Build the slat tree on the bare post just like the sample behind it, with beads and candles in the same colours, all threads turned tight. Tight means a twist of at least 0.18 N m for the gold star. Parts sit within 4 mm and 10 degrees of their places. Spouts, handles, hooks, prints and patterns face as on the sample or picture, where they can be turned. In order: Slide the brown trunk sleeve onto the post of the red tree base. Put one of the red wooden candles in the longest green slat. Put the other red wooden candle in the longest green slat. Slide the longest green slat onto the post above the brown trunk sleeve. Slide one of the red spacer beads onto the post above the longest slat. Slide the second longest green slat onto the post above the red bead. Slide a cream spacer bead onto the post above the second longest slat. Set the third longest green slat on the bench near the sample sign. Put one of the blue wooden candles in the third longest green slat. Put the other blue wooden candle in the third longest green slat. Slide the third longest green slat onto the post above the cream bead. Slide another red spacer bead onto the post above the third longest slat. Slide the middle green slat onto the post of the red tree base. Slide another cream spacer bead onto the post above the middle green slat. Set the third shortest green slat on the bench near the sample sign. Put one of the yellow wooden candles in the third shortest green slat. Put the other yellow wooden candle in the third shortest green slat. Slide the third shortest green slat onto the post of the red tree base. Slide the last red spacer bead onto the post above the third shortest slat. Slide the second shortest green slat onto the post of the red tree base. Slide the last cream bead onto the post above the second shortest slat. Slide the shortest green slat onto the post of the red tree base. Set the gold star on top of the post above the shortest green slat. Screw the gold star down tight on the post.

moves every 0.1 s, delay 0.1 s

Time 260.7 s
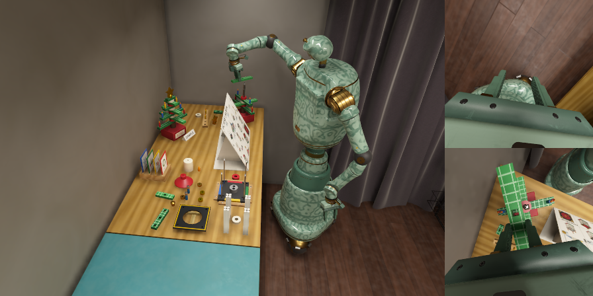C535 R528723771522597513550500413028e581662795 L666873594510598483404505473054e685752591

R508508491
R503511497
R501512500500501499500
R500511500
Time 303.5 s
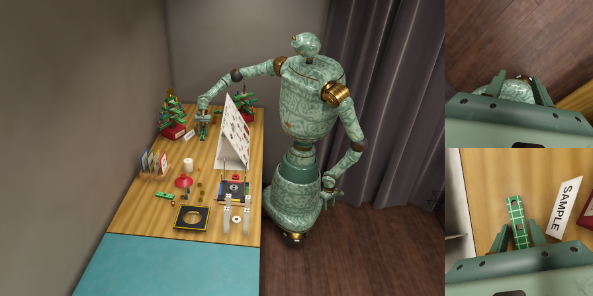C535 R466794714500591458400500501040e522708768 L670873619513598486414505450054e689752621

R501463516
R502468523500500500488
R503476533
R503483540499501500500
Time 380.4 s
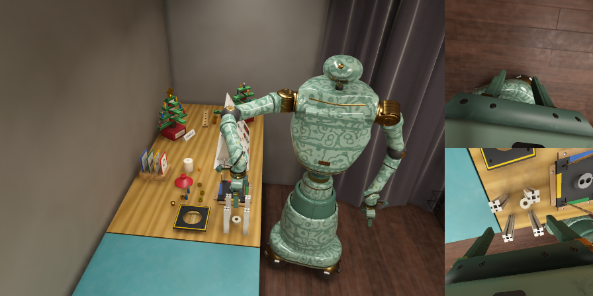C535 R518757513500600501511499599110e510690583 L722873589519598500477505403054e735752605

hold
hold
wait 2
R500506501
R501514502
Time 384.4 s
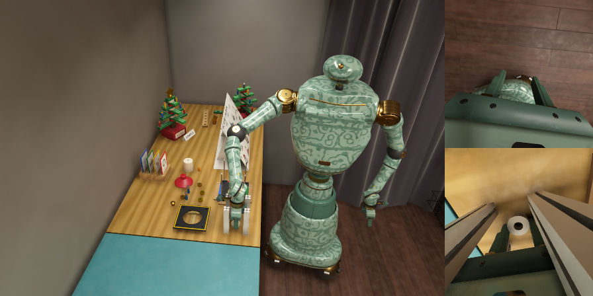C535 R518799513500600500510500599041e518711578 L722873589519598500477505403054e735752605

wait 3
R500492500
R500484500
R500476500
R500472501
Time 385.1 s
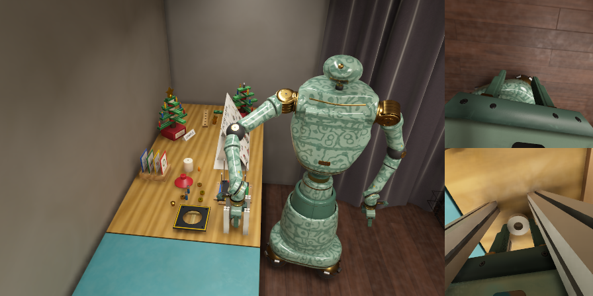C535 R518793513500600499510501599041e516708579 L722873589519598500477505403054e735752605

R500470501
R500469500
R500465500e493479503
R500461501
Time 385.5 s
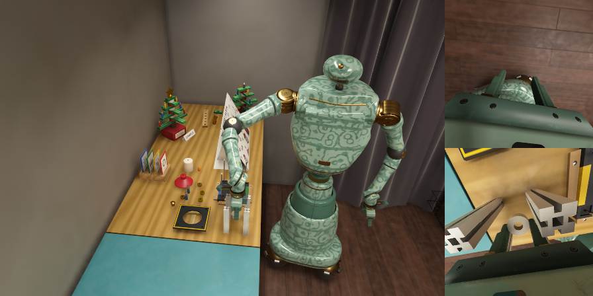C535 R518780513500600499511501599041e512701582 L722873589519598500477505403054e735752605

R500455501
R501450501
R501448501501499500500
R501448501
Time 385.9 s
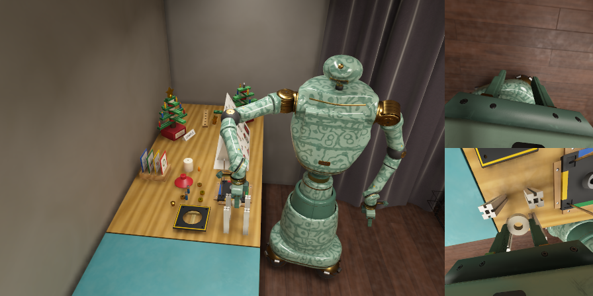C535 R518762514500600499511501599041e510693584 L722873589519598500477505403054e735752605

R502448502500497500500
R506449505500495500500
R511450509501493500500
R514452512501491500500
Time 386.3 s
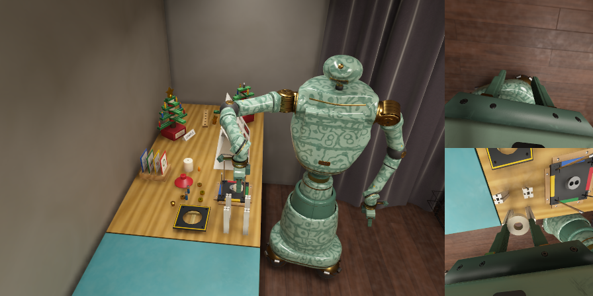C535 R521738516500600499504501600041e508681587 L722873589519598500477505403054e735752605

R518458516500491500500
R521464519500491500500
R519472520501493500500
R516480518501494499500
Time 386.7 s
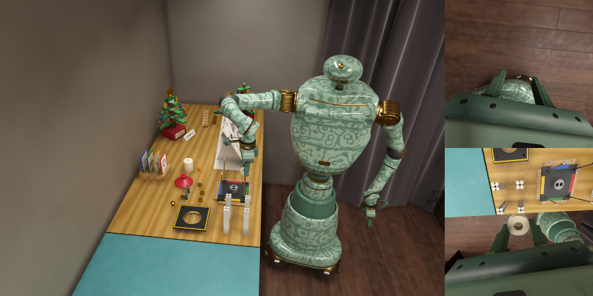C535 R528722523499600499492501600041e507675592 L722873589519598500477505403054e735752605

R511487514501496499500
R507492510500497500500
R503496506
R501499502
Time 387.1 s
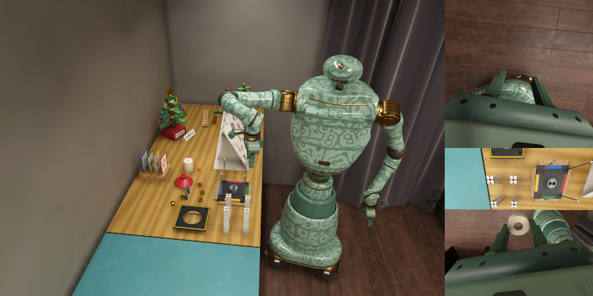C535 R531718527500600499487501599041e506673595 L722873589519598500477505403054e735752605

hold
hold
hold
B499499494
B497498482
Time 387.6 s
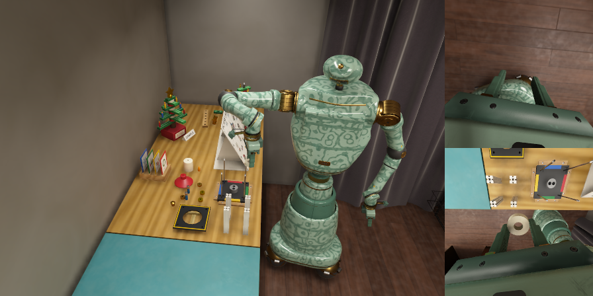C535 R531718528500600500487500599041e506673596 L722873589519598500476505403054e735752604

B494497468
B492496456
B490495446
B488495437
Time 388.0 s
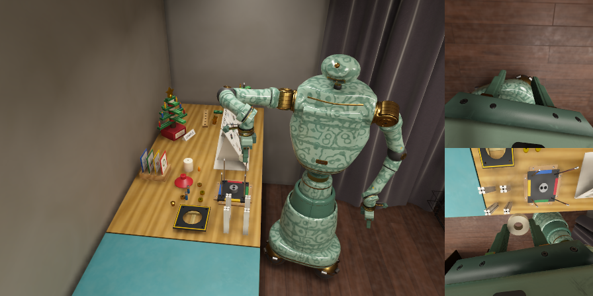C535 R522718542500600500497500600041e504673616 L718873584519598498467505406054e732752597

B487494430
B486493425
B486493422
B485493422
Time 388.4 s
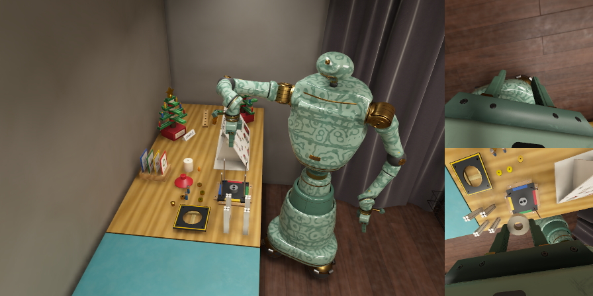C535 R508719575500600500518500598041e506673652 L709873575518598494448505415054e724752584

B486494424
B487494429
B488494435
B490495445
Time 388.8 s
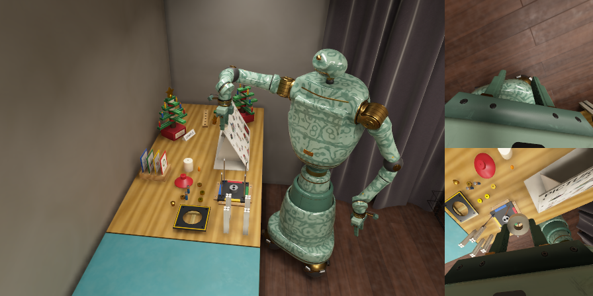C535 R502718612500600500539501592041e516673686 L698873568517598490430505428054e715752574

B492496454
B494497466
B496498479
B498499491
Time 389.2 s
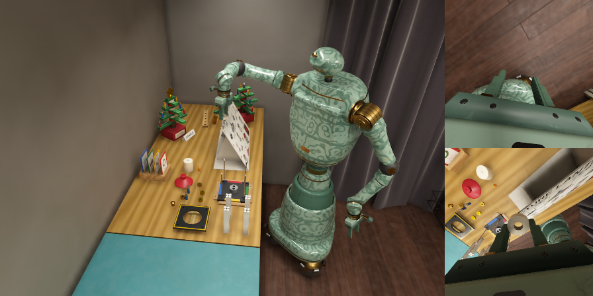C535 R502718633499600500550501586041e523673702 L691873565515598488422505438054e709752569

B499498492
B499496482
B497494468
B496492456
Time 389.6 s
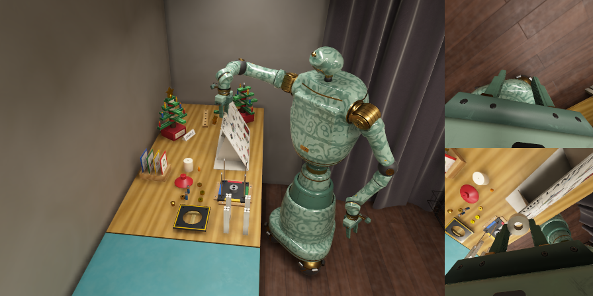C535 R501718640499600500554500584041e527673710 L687873564515598488419505441054e705752567

B495490445
B494488436
B494487430
B493487425
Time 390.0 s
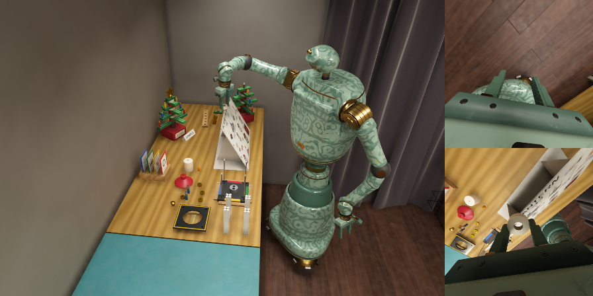C535 R503719669500600500567500574041e541673735 L674873563512598485411505455054e691752563

B493486422
B493486422
B493486425
B493487429
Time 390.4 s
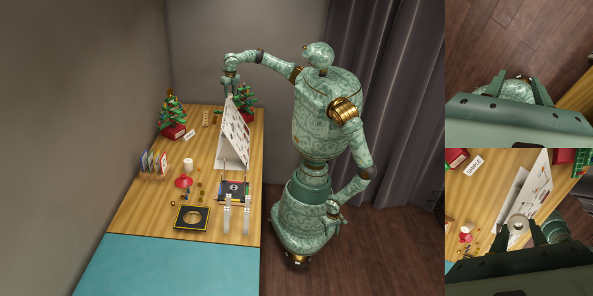C535 R514719707499600500582501557041e566673763 L656873565509598483403505477054e673752560

B494488436
B495490445
B496492455
B498494466
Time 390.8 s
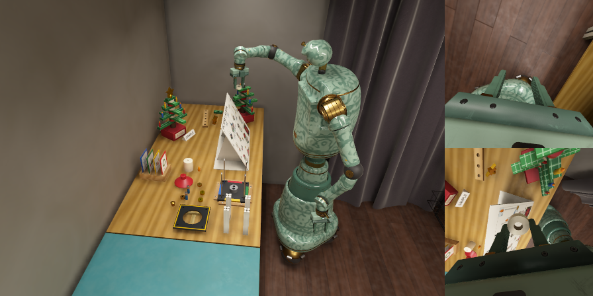C535 R528719734499600500591501541041e587673779 L642873569506598482400505495054e659752562

B499496479
hold
hold
hold
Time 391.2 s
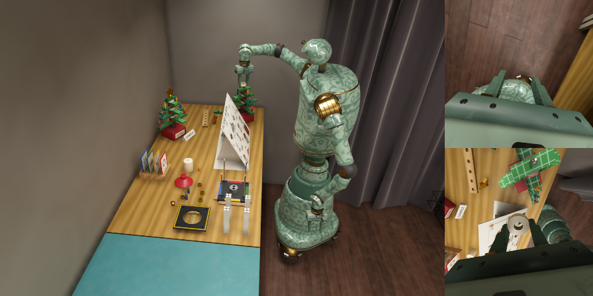C535 R533719742499600500593501536041e592673782 L638873571505598481400505500054e656752562

hold
hold
R506497501500499500500
R511494503500497500500
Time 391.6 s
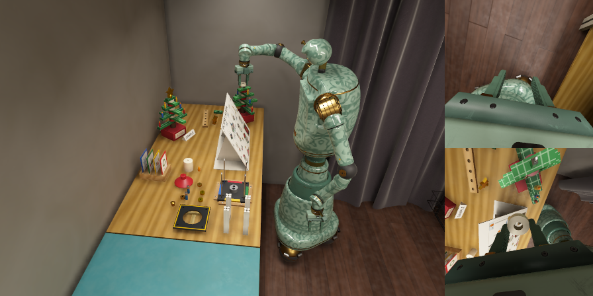C535 R533718742500600500593500536041e593673782 L638873571505598481400505500054e656752562

R514493512500495500500
R514495523500494500500
R509500534500493500500
R505505539500493499500
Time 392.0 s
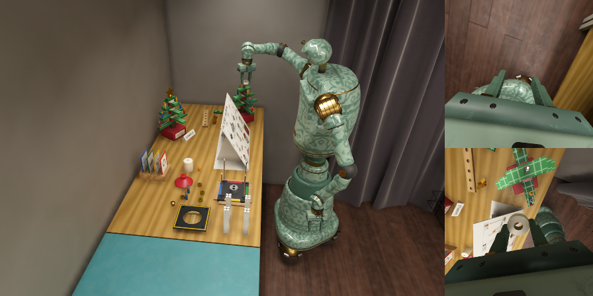C535 R538716748499600500590501543041e601674786 L638873571505598481400505500054e656752562

R501510536500495499500
R499513528501497500500
R500514517
R500512508
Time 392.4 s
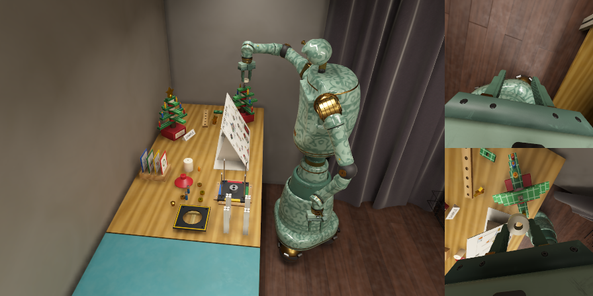C535 R539721762500600500587500549041e605677789 L638873571505598481400505500054e656752562

R500507502
hold
hold
hold
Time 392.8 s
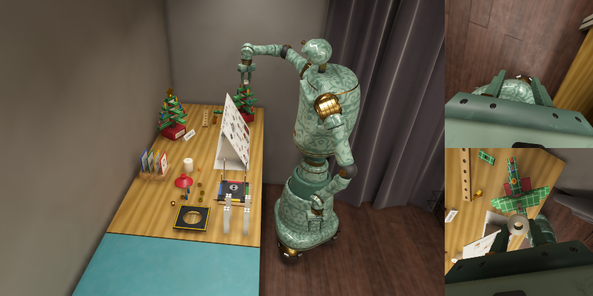C535 R539724763500600500587500549041e605677789 L638873571505598481400505500054e656752562

hold
R498500508
R497501516
R497504518
R497506514
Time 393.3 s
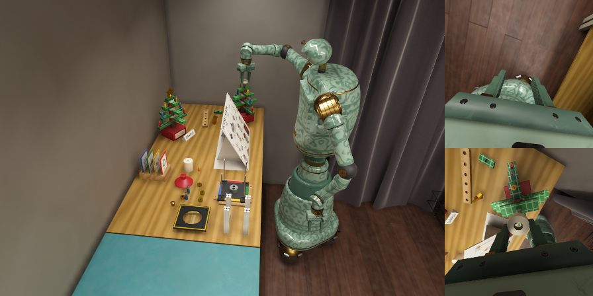C535 R537724768500600500587500549041e606678789 L638873571505598481400505500054e656752562

R498509508
R500511502
R500512500
R500512500
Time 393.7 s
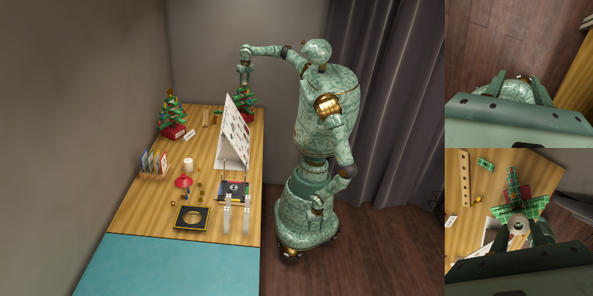C535 R537729770500600500587500549041e606679789 L638873571505598481400505500054e656752562

R500513500
R501515500
R500514500
R500511500
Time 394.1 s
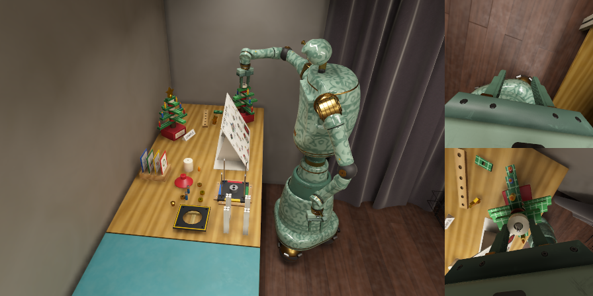C535 R537735770500600500587500549041e606681789 L638873571505598481400505500054e656752562

hold
R501502500
R501502500499500500500
hold
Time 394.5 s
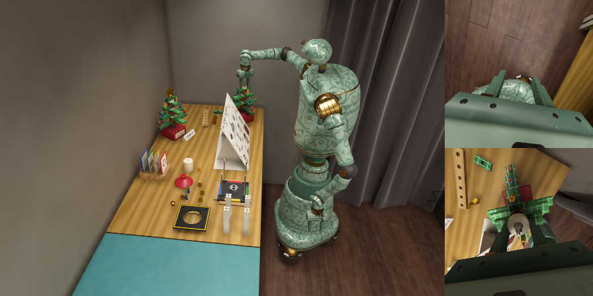C535 R537736770500600500587500549041e607682790 L638873570505598481400505500054e656752562

hold
R500501500
R500500501500500500513
hold
hold
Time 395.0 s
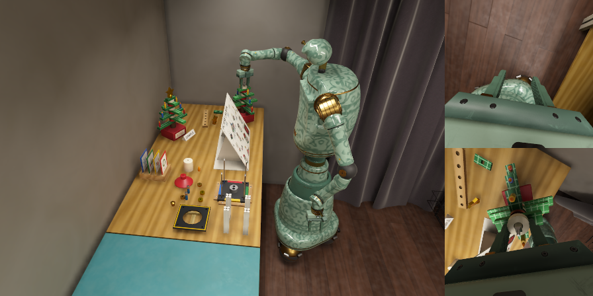C535 R537736771500600500587500549054e607682790 L638873571505598481400505500054e656752562

hold
R501498499
R501492500
R500484500
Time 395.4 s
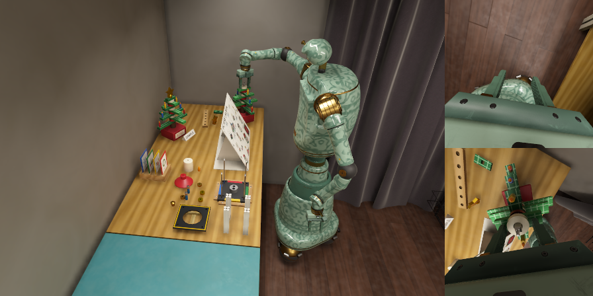C535 R537735771500600500587500549054e607681790 L638873571505598481400505500054e656752562

R500473500
R501465500
R501465505500499500500
R502470512500497500500
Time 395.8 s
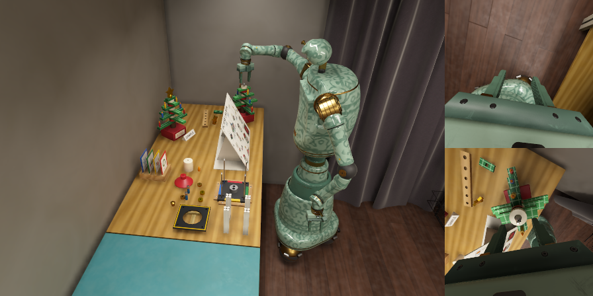C535 R537722771499600500587501550054e607678789 L638873570505598481400505500054e656752562

R504480523500495500500
R505490532500492500500
R505500536501490500500
R505507534501489500500
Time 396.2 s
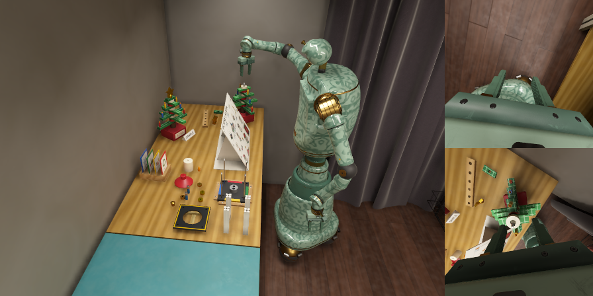C535 R539717784500600499581501559054e609677790 L638873571505598481400505500054e656752562

R504511527501490500500
R504512521500492500500
R503510514500495500500
R502508509501497500500
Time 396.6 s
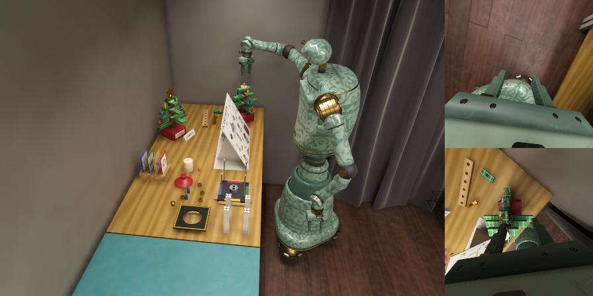C535 R540722793500600499573501568054e611678791 L638873571505598481400505500054e656752562

R500504503501498500500
R500501501
hold
hold
B500499501
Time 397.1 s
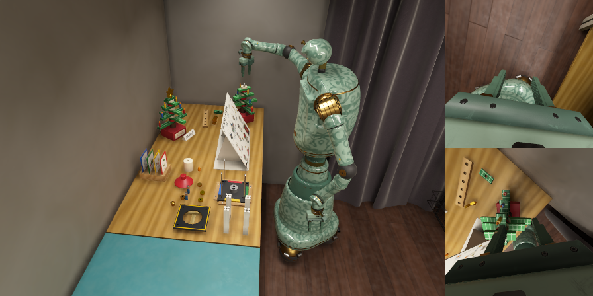C535 R540723794500600500572500569054e612679791 L638873571505598481400505500054e656752562

B504494510
B510484527
B516473545
B520465557
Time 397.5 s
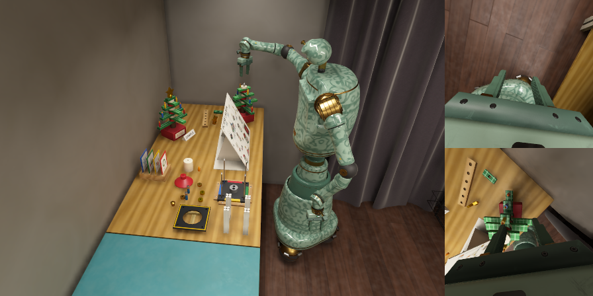C535 R531722792500600500568500573054e598679794 L640873574505598482400505495054e659752569

B523463561
B522465558
B518471549
B512480534
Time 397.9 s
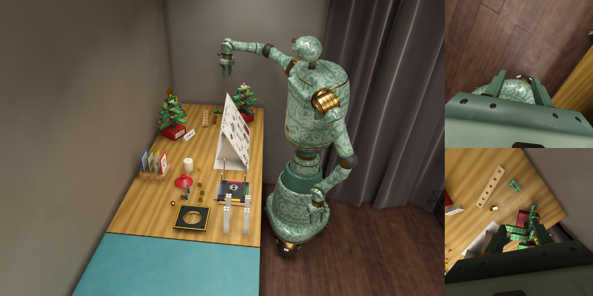C535 R499723786500600500555500584054e567679799 L644873590509598483403505478054e664752587

B505491515
hold
hold
hold
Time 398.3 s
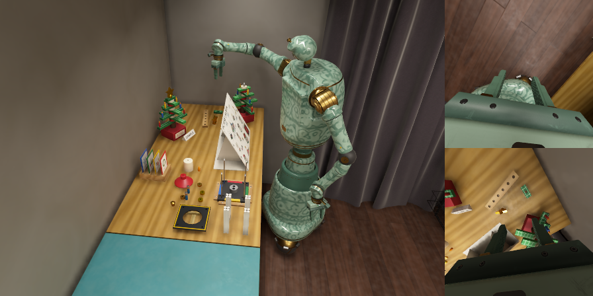C535 R492723783500600500551500586054e562679799 L645873594509598483404505474054e664752590

hold
R499505504500498500492
R500510508500495500500
R500520513500492500500
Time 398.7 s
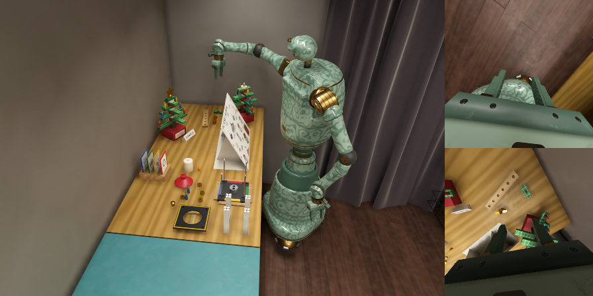C535 R492724784500600500550500586052e562679799 L645873594509598483404505474054e664752590

R499531517500489500500
R499541518500486500500
R499549517500484501500
R499553514500484501500
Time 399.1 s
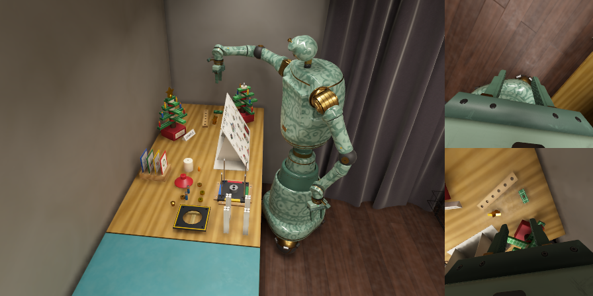C535 R491739791501600500533500594046e563683800 L645873594509598483404505474054e664752590

R499554511500487501500
R499555508500492501500
R500556506500496501500
R500556505
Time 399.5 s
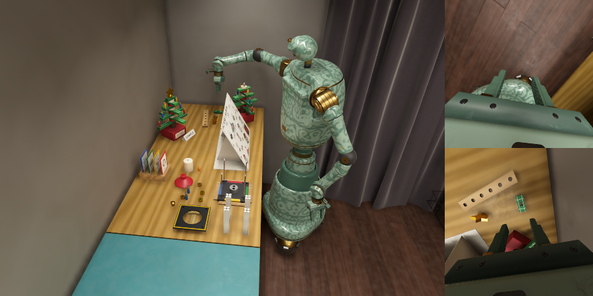C535 R491762796501600500517500598046e560689799 L645873594509598483404505474054e664752590

R500554503
R500548501
R500540500e486513489
R500529500e489510491
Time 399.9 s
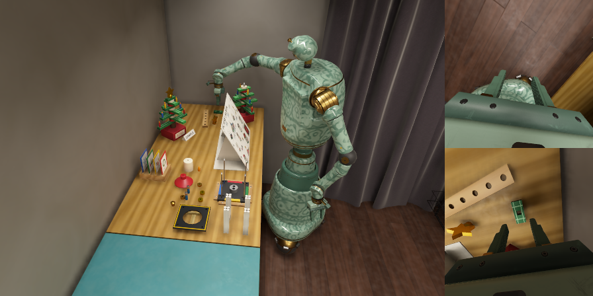C535 R491784797500600499517500599046e555696794 L645873594509598483404505474054e664752590

R499518500
R500509500
hold
hold
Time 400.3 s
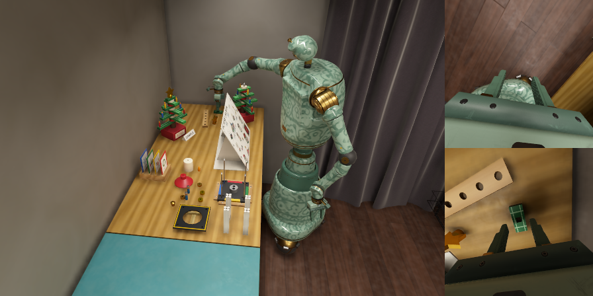C535 R491791797500600500517500599046e553698792 L645873594509598483404505474054e664752590

hold
R500500500
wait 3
R500504500
R499510500
R499514500
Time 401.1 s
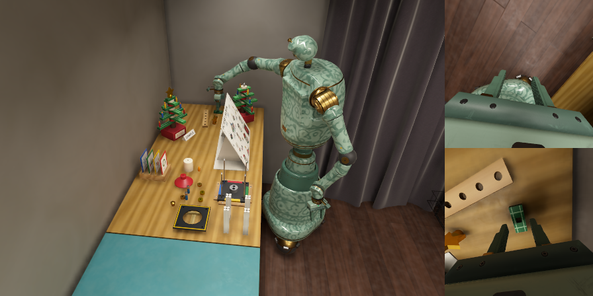C535 R491792797500600500517500599046e552700791 L645873594509598483404505474054e664752590

R499516500
R500514500
R500510500
R500504500
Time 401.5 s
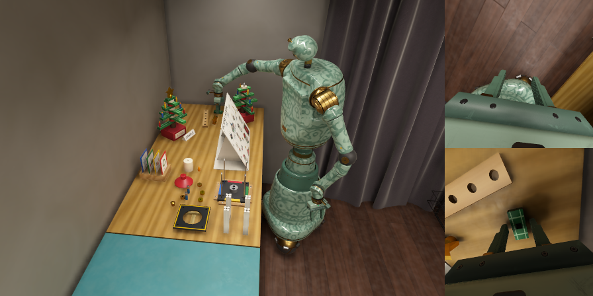C535 R491799797500600500517500599046e550703789 L645873594509598483404505474054e664752590

hold
hold
R500499500501500500460
R500500500500500500460
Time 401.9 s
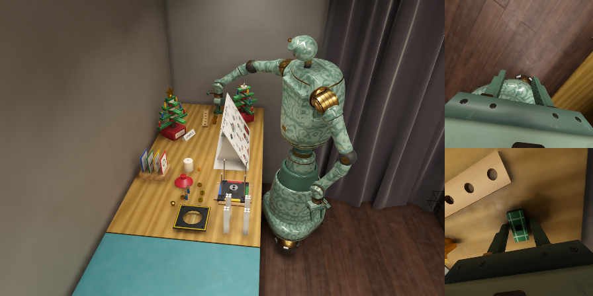C535 R491799797500600500517500599044e550703789 L645873594509598483404505474054e664752590

R500500500500500500460
R500500500500500500490
R500500500500500500490
R500500500500500500490
hold
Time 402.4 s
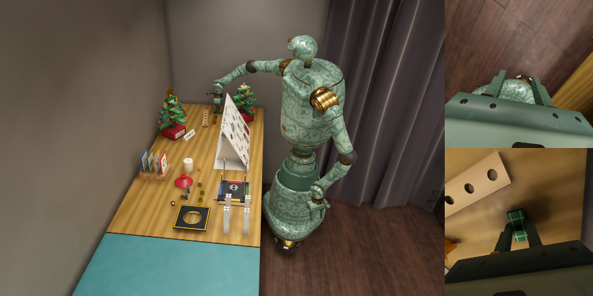C535 R491799797500600500517500599028e550703789 L645873594509598483404505474054e664752590

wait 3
R501492500
R501482500
R500467500
R500456499
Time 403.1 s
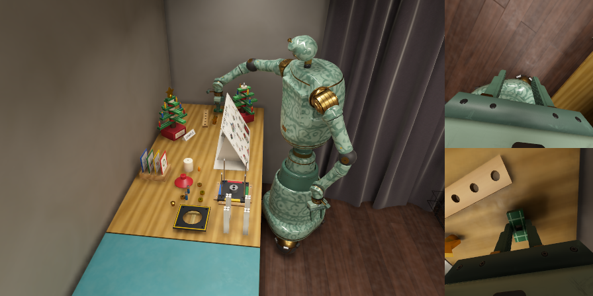C535 R491792797500600500517500599028e552699792 L645873594509598483404505474054e664752590

R501449499
R502446498500501499500
R502445496500504499500
R502445494499508499500
